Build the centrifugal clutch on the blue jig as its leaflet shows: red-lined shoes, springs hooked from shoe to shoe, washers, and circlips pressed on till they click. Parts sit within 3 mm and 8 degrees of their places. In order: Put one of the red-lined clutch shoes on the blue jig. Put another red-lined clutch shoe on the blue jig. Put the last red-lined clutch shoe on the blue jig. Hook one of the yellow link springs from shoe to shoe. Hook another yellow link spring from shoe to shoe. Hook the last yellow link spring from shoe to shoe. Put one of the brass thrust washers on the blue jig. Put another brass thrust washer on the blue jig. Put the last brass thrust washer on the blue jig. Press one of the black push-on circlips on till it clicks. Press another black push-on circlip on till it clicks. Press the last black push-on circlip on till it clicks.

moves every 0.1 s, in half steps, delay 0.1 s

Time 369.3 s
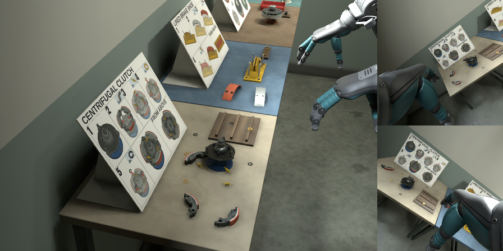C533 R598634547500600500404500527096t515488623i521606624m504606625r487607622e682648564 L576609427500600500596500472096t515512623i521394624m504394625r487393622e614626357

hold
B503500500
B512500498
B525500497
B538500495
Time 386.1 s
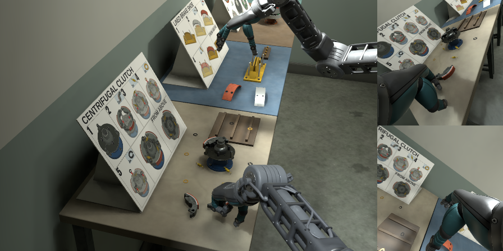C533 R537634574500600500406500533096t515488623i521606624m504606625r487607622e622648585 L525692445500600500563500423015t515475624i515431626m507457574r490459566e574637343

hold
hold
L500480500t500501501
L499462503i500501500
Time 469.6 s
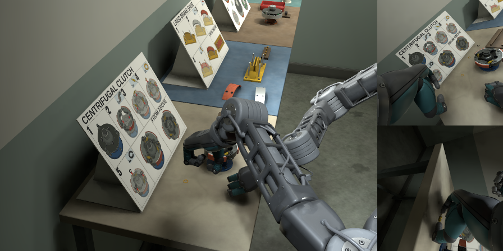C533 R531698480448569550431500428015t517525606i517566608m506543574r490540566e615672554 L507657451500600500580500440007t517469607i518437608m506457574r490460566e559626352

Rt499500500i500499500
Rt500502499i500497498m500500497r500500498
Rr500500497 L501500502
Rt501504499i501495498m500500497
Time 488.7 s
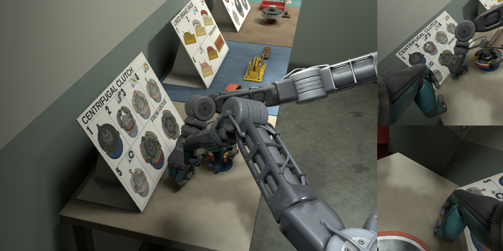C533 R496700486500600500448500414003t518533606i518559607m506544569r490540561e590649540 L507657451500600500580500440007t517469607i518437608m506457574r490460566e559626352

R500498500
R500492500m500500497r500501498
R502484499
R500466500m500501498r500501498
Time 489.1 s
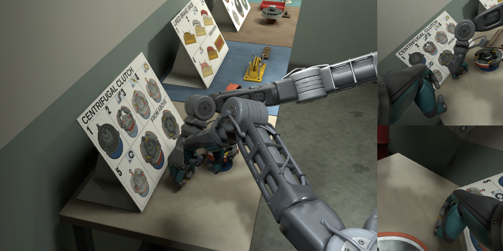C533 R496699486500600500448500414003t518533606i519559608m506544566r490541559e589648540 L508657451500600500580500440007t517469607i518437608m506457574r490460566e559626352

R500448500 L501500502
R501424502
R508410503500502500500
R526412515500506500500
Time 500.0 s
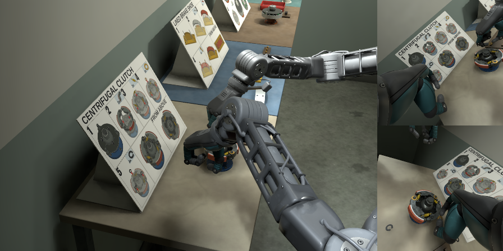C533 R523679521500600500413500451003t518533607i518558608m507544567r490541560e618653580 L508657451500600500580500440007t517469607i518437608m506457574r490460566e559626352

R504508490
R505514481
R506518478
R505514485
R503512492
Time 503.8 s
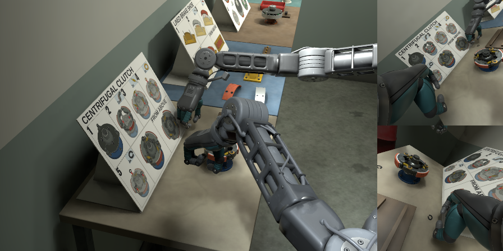C533 R501692549500600500448500414010t518529606i517565608m507544574r490540566e599644567 L508657451500600500580500440007t517469607i518437608m506457574r490460566e559626353

hold
R507512491
R513524484499500498500
R516530481
R511526485
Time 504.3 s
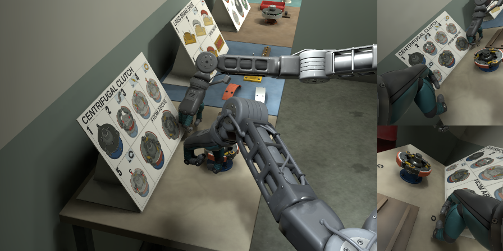C533 R503695547500600500448500414010t518529606i517565608m507544574r490540566e601645567 L508657451500600500580500440007t517469607i518437608m506457574r490460566e559626352

R506524493
R502518499
R500514500
R499510498
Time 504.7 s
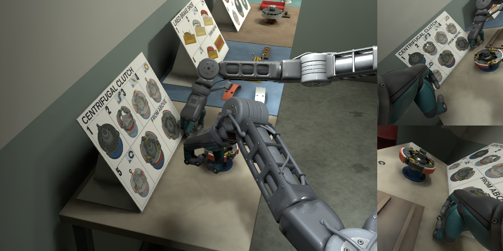C533 R504699546500600500449500414010t518529606i517565608m507544574r490540566e602648567 L508657451500600500580500440007t517469607i518437608m506457574r490460566e559626352

hold
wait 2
R503504501
R505504502
R505502502t500504500i501496500
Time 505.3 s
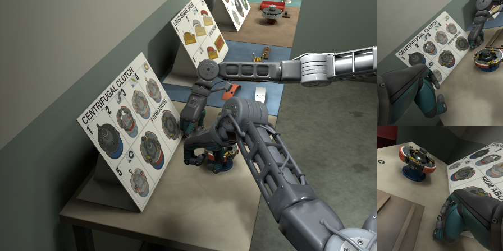C533 R504700546500600500449500414009t518530606i518564607m507544574r490540566e602649567 L508657451500600500580500440007t517469607i518437608m506457574r490460566e559626352

hold
Ri500495500
Rt500503500i500496500
Ri500496500
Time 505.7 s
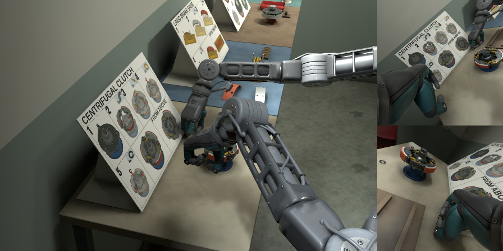C533 R504700546500600500448500414004t518533606i518560607m507544574r490540566e602649567 L508657451500600500580500440007t517469607i518437608m506457574r490460566e559626352

Rt500499500i500500501
Rt500500499i500498499r500501499
Rt500502498i500497498m500500497r500500497
Rt501504498i501496498
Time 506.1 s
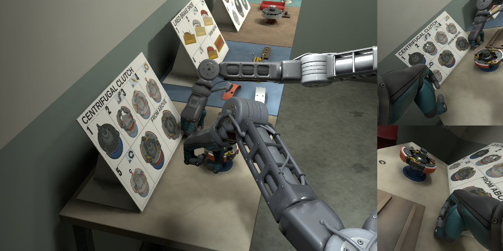C533 R504700546500600500448500414003t517533606i518558607m507544574r490540565e602649567 L508657451500600500580500440007t517469607i518437608m506457574r490460566e559626352

Rm500500497r500500497
Rt500503499m500500497r500500497
Rm500500497
Rm500500497r500501497
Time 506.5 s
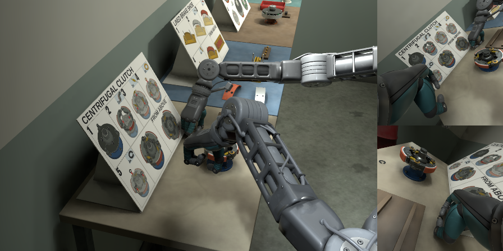C533 R504700546500600500448500414003t518533606i519559607m507544569r490540561e602649567 L508657451500600500580500440007t517469607i518437608m506457574r490460566e559626352

R502496499
R502488499m500500497r500501498
R500472500
R498452501m500501498r500501499
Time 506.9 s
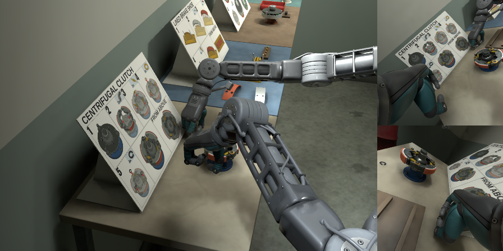C533 R504699546500600500448500414003t518533607i519558607m507544566r490541558e603649567 L508657451500600500580500440007t517469607i518437608m506457574r490460566e559626352

R501442491500496500500
R503442475500488500500
R506450452500474500500 L500500500
R507456426500460500500
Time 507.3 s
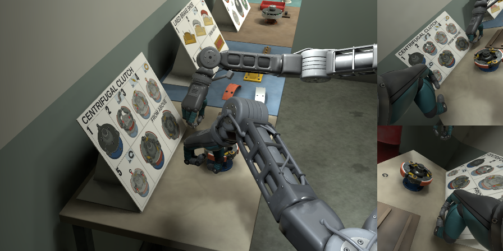C533 R505687543500600500453500412004t518533607i519558607m507545564r490542558e602646569 L508657451500600500580500440007t517469607i518437608m506457574r490460566e559626352

R508458408500450500500
R509456399500446500500
R510456401500446500500 L500500500
R510458401500446500500
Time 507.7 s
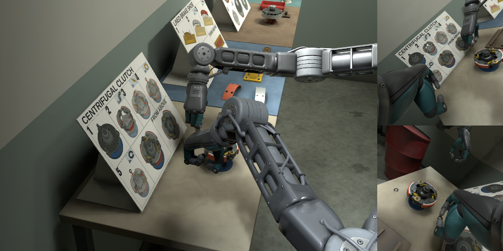C533 R506678524500600500487500401004t518533607i519558607m507545564r490542558e595641561 L508657451500600500580500440007t517469607i518437608m506457574r490460566e559626353

R510470407500450500500
R510492418500456500500
R506516441499470498500
R503536471499484498500
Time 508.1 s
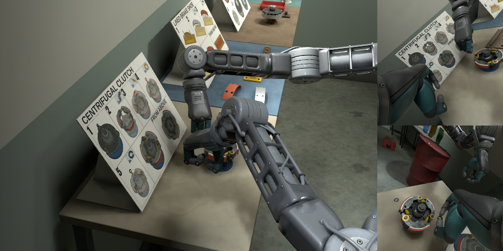C533 R508674506499600500521500402004t518533607i519558607m507545564r490542558e587636548 L508657451500600500580500440007t517469607i518437608m506457574r490460566e559626353

R501536493
R500522500
R500506500
hold
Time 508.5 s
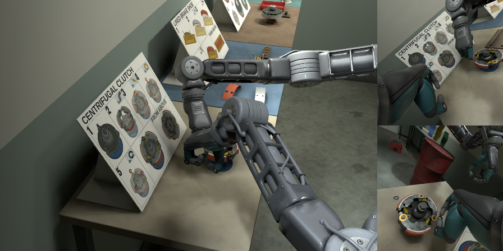C533 R509680504500600500525500403004t518533607i519558607m507545564r490542558e585636543 L508657451500600500580500440007t517469607i518437608m506457574r490460566e559626353

hold
R509508501
R518516501e514518524
R516520502
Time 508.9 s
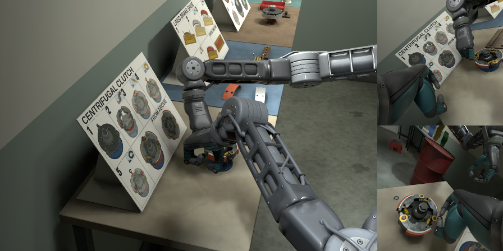C533 R510681504500600500525500403004t518533607i519558607m507545564r490542558e586637544 L508657451500600500580500440007t517469607i518437608m506457574r490460566e559626353

R509514501
hold
R500502500t500504497i500496499
hold
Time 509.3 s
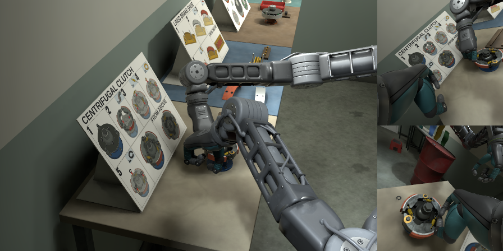C533 R511683504500600500525500403003t517533607i519558607m507545564r490542558e588640547 L508657451500600500580500440007t517469607i518437608m506457574r490460566e559626353

hold
hold
R500504500
R500508500
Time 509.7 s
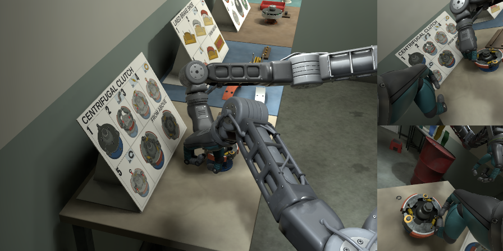C533 R511683504500600500525500403003t517534606i518559608m507545564r490542558e588640547 L508657451500600500580500440007t517469607i518437608m506457574r490460566e559626353

R500510500
R500512500
hold
R500512500
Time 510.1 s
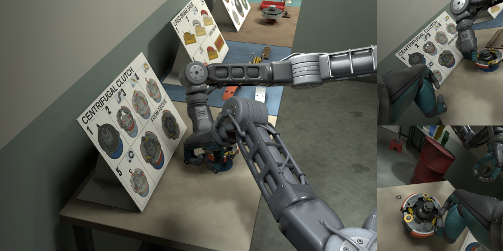C533 R511684504500600499525500403003t518534606i518559607m507545564r490542558e588640547 L508657451500600500580500440007t517469607i518437608m506457574r490460566e559626353

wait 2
R500500500
Rt500502499i500497499
R500502500t500501500i500499500
Rt500499500i500501500
Rt500496501i500503500
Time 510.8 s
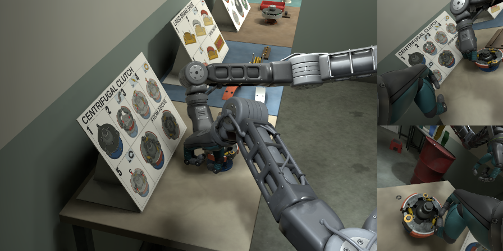C533 R511684504500600500525500403003t518534606i518559608m507545564r490542558e588640547 L508657451500600500580500440007t517469607i518437608m506457574r490460566e559626353

Rt500495501i499505500
Rt500495501
Rt500497500 L501500502
Rt500499499i500502500
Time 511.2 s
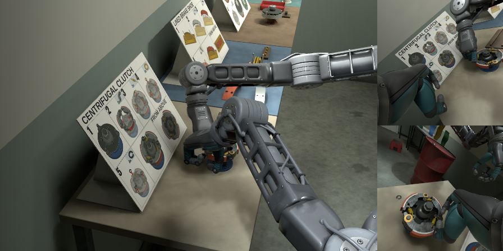C533 R511684504500600500525500403009t518529606i518563607m507545564r490542558e588640547 L508657451500600500580500440007t517469607i518437608m506457574r490460566e559626353

R502498499i500502500
R502486499
R500472500t500500501i500501501m499499510r500498508
R500452500t500502500i500498500m499499509r500498507
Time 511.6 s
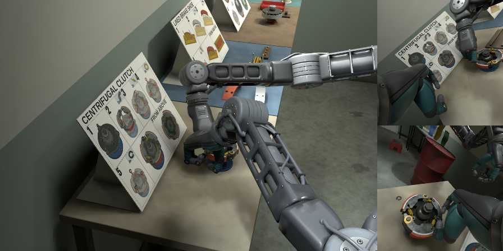C533 R512682504500600500525500403011t518529605i518565607m507545565r490542558e588640547 L508657451500600500580500440007t517469607i518437608m506457574r490460566e559626353

R504440500501500502500t500499501i500500501m500499508r500499507
R528450504500500504500t499500500m500500502
R555470508499500509500m500500501
R582488510496500512500t500501500
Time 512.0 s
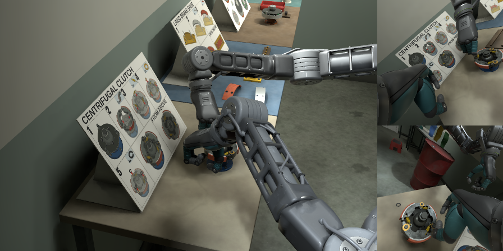C533 R515672504498600500525500403010t517529606i518565608m506543574r490540566e588638551 L507657451500600500580500440007t517469607i518437608m506457574r490460566e559626353

R597494510495500515500e576554586
R603508510496502517500
R599524510496500517500
R576550506496500510500
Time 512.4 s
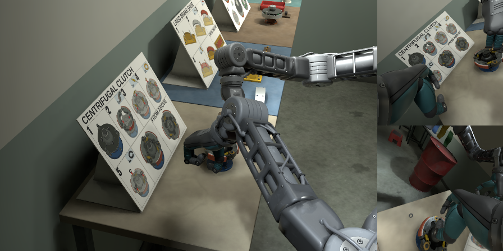C533 R534671506485599498524501403009t518530606i518565608m506543574r490540566e603649568 L508657451500600500580500440007t517469607i518437608m506457574r490460566e559626353

R543572504498500505500
R515574500
R504562500
R500540500
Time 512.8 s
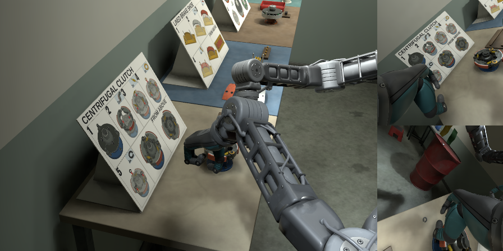C533 R542685507481598497524501403009t518530606i518565608m506543574r490540566e616658574 L508657451500600500580500440007t517469607i518437608m506457574r490460566e559626353

hold
hold
hold
hold
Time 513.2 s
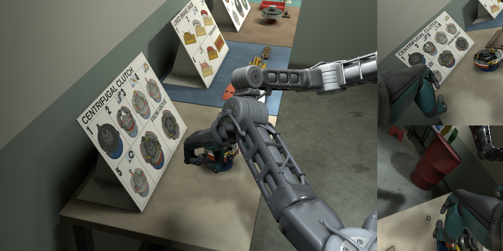C533 R542688507482598497524501403009t518530606i518565608m506543574r490540566e617660573 L508657451500600500580500440007t517469607i518437608m506457574r490460566e559626353

R508516499498500501500
R514534497
R516542498
R512538497
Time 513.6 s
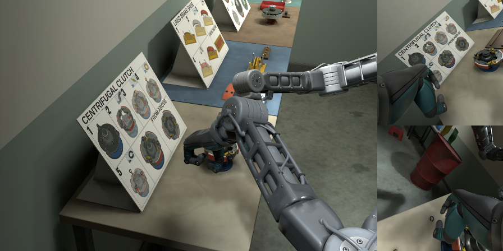C533 R544693507481598496524500403009t518530606i518565608m506543574r490540566e619661574 L508657451500600500580500440007t517469607i518437608m506457574r490460566e559626353

R506530500498500501500
R502522499
R500516500
R500512500
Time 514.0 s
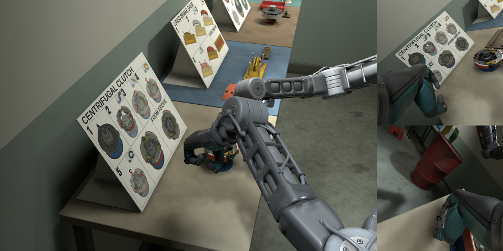C533 R545698506481598495524500403009t518530606i518565608m506543574r490540566e622663573 L508657451500600500580500440007t517469607i518437608m506457574r490460566e559626353

hold
hold
Rt500505500i500495500
hold
Ri500495500
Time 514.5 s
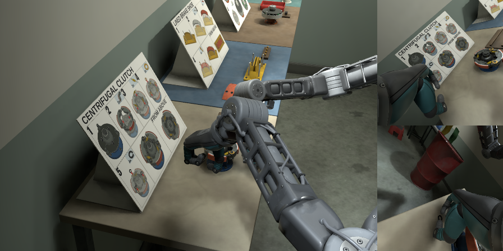C533 R545699506481598495524499403008t518531606i518564608m506543574r490540566e622664573 L508657451500600500580500440007t517469607i518437608m506457574r490460566e559626353

Ri501495500
Rt500501500i501495500
Rt500501500i500497500
Rt500502500i500501500
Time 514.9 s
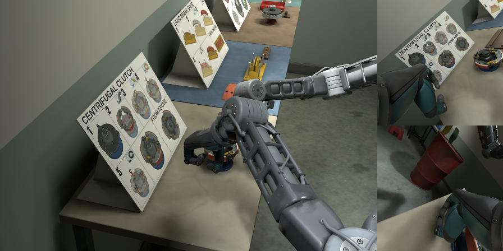C533 R545699506481598495524500403001t518535606i519558608m506543574r490540566e622664573 L508657451500600500580500440007t517469607i518437608m506457574r490460566e559626353

Rt500500499i500498499
Rt501502499i501496498m500500497r500500497
Ri501495498
Rt500502499m500500497r500500497
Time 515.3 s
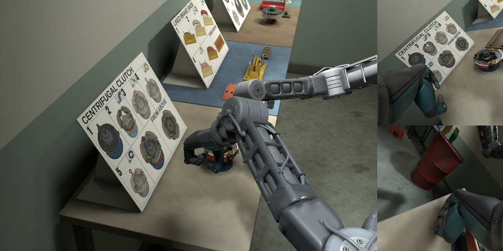C533 R545699507481598495524500403000t518536606i519556607m506543573r490540566e622664573 L508657451500600500580500440007t517469607i518437608m506457574r490460566e559626353

Rt500502499i500497499m500500497r500500497
Rm500500497r500500497
R499502498i500498500m500500497r500500497
R500500500t500502500m500500497r500501497
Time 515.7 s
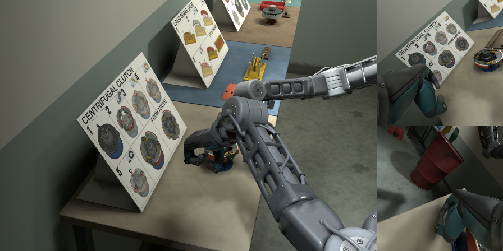C533 R545700507481598495524500403000t518538605i519552606m506543569r490540561e622664573 L508657451500600500580500440007t517469607i518437608m506457574r490460566e559626353

Ri500499500m500500497
Ri500499500m500501498r500501498
Rt500502500i500498500m500501498r500501499
Rr500501499
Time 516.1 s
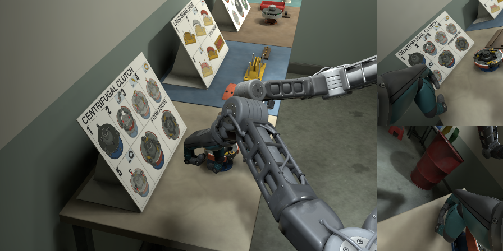C533 R545700507481598495524500403000t518539605i519551606m506544566r490541558e622664573 L508657451500600500580500440007t517469607i518437608m506457574r490460566e559626353

R501498502
R501490502t500499500i500503500m500500502r500499502
R503478501t500494501i499509501m500497504r500499505
R503470501t500491501i499513501m500499505r500499505
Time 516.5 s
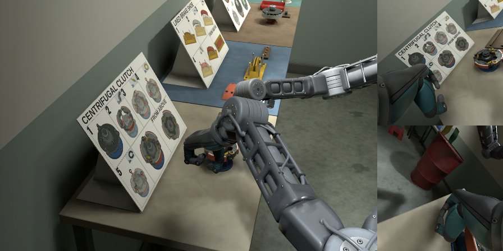C533 R545698507481598495524500403000t518538605i519553607m506544566r490542559e622664574 L508657451500600500580500440007t517469607i518437608m506457574r490460566e559626353

R503466501m500500504r500499506
R503466501i499505500m500501506
R503472501
R502484499r500500501
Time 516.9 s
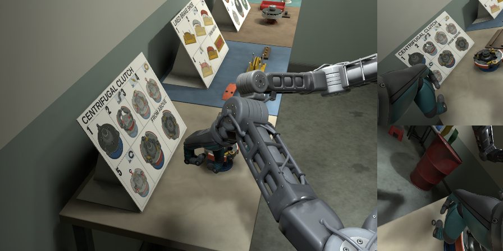C533 R546691507481598495524500403008t518530606i518564608m506543572r490540565e621662575 L508657451500600500580500440007t517469607i518437608m506457574r490460566e559626353

hold
hold
hold
R496500502504482494500
R493502505508464488500
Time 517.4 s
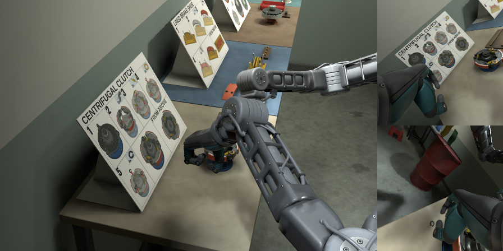C533 R546690507481598495524500403009t518530606i518564608m506543574r490540566e621661575 L508657451500600500580500440007t517469607i518437608m506457574r490460566e559626353

R489500505512448482500
R489502505513440480500
R491502504510444483500
R494502502506460487500e451468470
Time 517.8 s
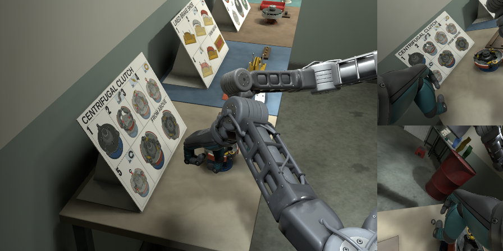C533 R545690508493600498554502416009t518530606i518564608m506543574r490540566e609656568 L508657451500600500580500440007t517469607i518437608m506457574r490460566e559626353

R499500503503478492500
L501500502
hold
hold
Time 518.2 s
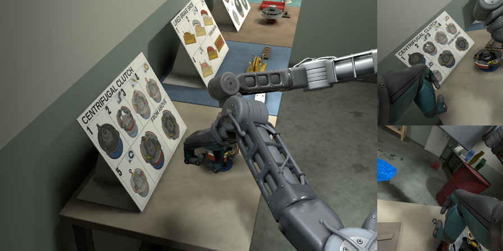C533 R544691509500600500570500428009t518530606i518564608m506543574r490540566e602652564 L508657451500600500580500440007t517469607i518437608m506457574r490460566e559626353

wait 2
R500502500
hold
R500502500
hold
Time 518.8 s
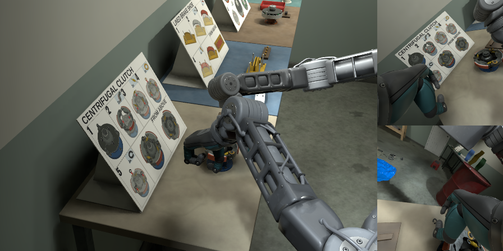C533 R544691509500600500569500428009t518530606i518564608m506543574r490540566e602652564 L508657451500600500580500440007t517469607i518437608m506457574r490460566e559626353

hold
R501516497e500494504
R502530495e499490507
R503532497e500496504
R501526497e502504499
